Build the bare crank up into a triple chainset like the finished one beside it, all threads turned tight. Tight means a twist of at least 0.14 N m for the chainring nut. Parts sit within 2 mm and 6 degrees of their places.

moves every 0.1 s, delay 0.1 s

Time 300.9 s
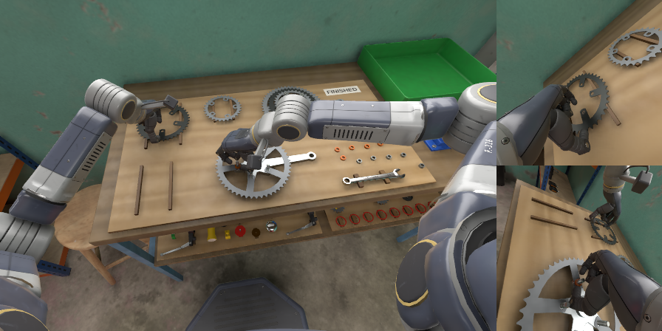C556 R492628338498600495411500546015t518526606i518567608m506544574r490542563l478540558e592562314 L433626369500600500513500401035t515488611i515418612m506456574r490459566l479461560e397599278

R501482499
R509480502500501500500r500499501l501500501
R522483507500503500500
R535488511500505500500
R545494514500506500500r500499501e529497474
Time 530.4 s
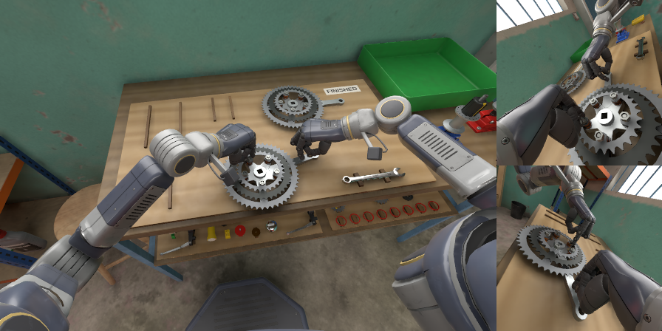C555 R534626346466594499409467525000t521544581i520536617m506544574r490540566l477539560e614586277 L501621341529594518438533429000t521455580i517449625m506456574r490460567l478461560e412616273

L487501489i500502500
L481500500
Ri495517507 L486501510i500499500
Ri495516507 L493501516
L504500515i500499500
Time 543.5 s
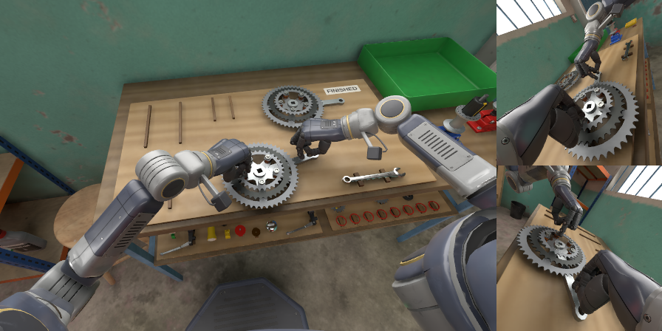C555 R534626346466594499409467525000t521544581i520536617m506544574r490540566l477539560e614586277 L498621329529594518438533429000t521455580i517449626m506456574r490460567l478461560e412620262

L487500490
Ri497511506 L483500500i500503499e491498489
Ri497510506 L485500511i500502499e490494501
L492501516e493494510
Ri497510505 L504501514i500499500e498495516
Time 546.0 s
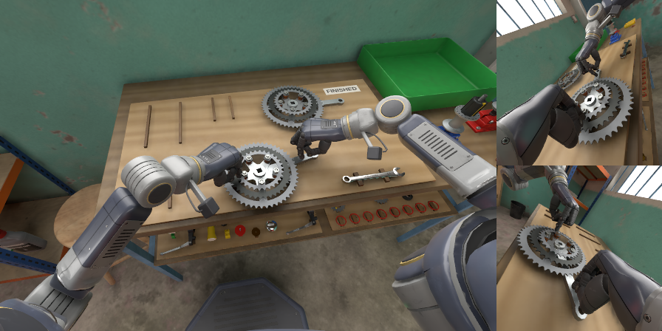C555 R534626347466594499409467525000t521544581i520536618m506544574r490540566l477539560e614586277 L492621328529594518438533429000t521456580i517453624m506456574r490460567l478461560e410621257

hold
hold
Ri497513506
L501500501
L506500504
L512501506
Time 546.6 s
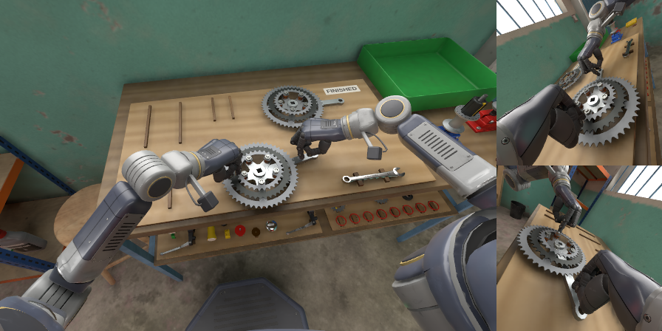C555 R534626347466594499409467525000t521544581i520536618m506544574r490540566l477539560e614586277 L492621330529594518438533429000t521456580i517453624m506456574r490460567l478461560e409620259

L515501500
L515500491
Ri497513507 L508500484i500499500
L498500482i500502499
L488500489
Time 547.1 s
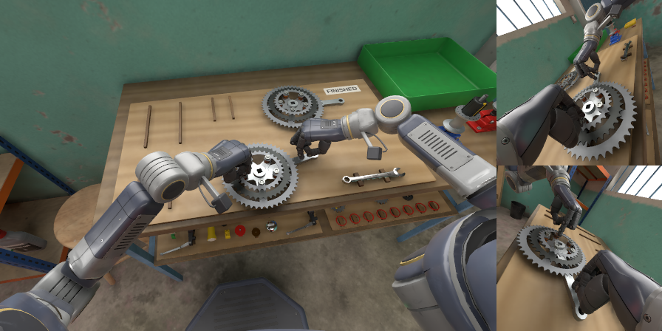C555 R534626346466594499409467525000t521544581i520536618m506544574r490540566l477539560e613586277 L498621328529594518438533429000t521455580i517448626m506456574r490460567l478461560e412621261

L482501499i500502499
L486501509e490495500
Ri497513506 L493500515i500499500
L498500511i500499500
Ri497514506
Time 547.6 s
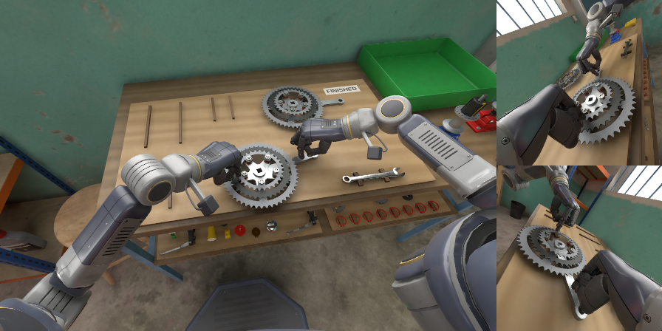C555 R534626347466594499409467525000t521544581i520535618m506544574r490540566l477539560e614586277 L492621329529594518438533429000t521456580i518454624m506456574r490460567l478461560e409620258

Ri497515506
L499500500i500499500
Ri497515507 L499499500
Ri497514507 L500495500
L502490498
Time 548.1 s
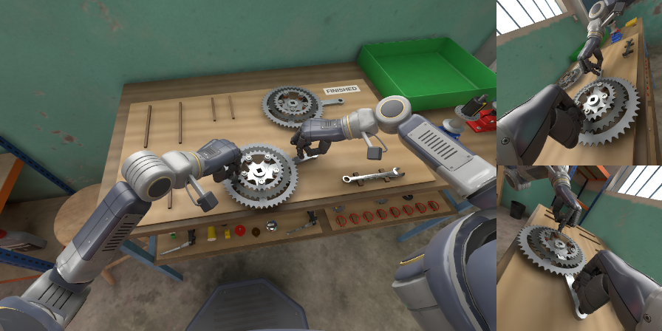C555 R534626347466594499409467525000t521544581i520536618m506544574r490540566l477539560e614586277 L492621330529594518438533429000t521456580i518455624m506456574r490460567l478461560e409620259

Ri497513506 L510490491
L519493484
L523497480
L522500480
Ri497512506 L516501486
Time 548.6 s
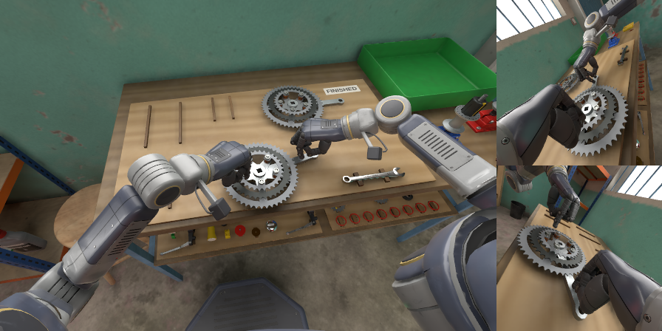C555 R534626347466594499409467525000t521544581i520536618m506544574r490540566l477539560e614586277 L499617324529594518438533429000t521456580i518455624m506456574r490460567l478461560e412621262

L509501493
L503501497
Ri497511506
hold
Ri497511506
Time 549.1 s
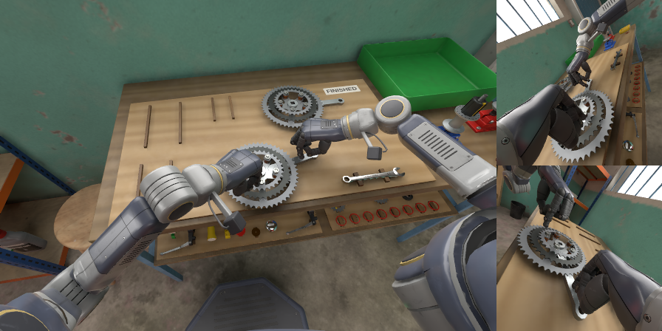C555 R534626347466594499409467525000t521544581i520536618m506544574r490540566l477539560e614586277 L504617319529594518438533429000t521456580i518455624m506456574r490460567l478461560e416622262

hold
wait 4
Ri497512506 L500505501
L500509502
Ri497513506 L500508502
L499506502
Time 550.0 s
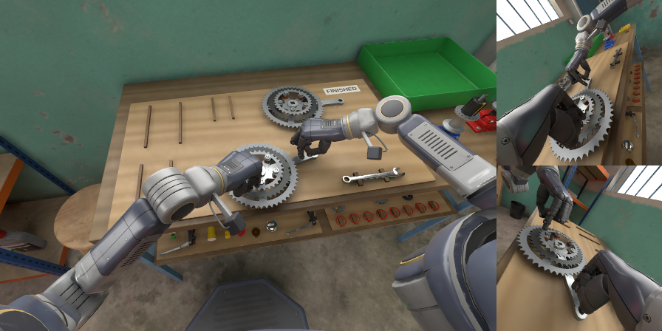C555 R534626347466594499409467525000t521544581i520535618m506544574r490540566l477539560e614586277 L504620320529594518438533429000t521456580i518455624m506456574r490460567l478461560e416623260

Ri497514506 L498504508
L498501514e494494511
L504500514i499496502
L511500510i499495502
L515500501i499497501
